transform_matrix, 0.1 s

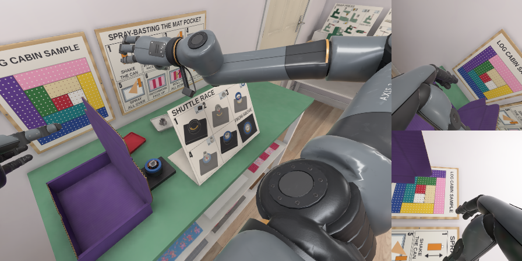R 602 -322 399, 82 -31 -48, 50 79 35, 96, tips 17 -13 122, 29 106 123, 6 107 125, -18 107 121. L 531 -5 349, 53 -78 -32, -65 -62 43, 96, tips 17 13 122, 29 -106 123, 6 -107 125, -18 -107 121. Base. Camera 111 -58 604, 54 -52 -66, -69 -72 0
right matrix: -0.268 0.499 0.824 0.602 0.526 0.792 -0.309 -0.322 -0.807 0.351 -0.475 0.399; gripper: 0.096; thumb: 0.017 -0.013 0.122; index: 0.029 0.106 0.123; middle: 0.006 0.107 0.125; ring: -0.018 0.107 0.121
left matrix: 0.534 -0.655 0.535 0.531 0.016 -0.625 -0.781 -0.005 0.845 0.425 -0.323 0.349; gripper: 0.096; thumb: 0.017 0.013 0.122; index: 0.029 -0.106 0.123; middle: 0.006 -0.107 0.125; ring: -0.018 -0.107 0.121
base: 0.000 0.000 0.000

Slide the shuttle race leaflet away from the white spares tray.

right matrix: -0.205 0.644 0.737 0.615 0.765 0.575 -0.290 -0.345 -0.610 0.505 -0.611 0.378; index: 0.029 0.106 0.124
left matrix: 0.534 -0.655 0.535 0.531 0.016 -0.625 -0.781 -0.006 0.846 0.425 -0.323 0.350
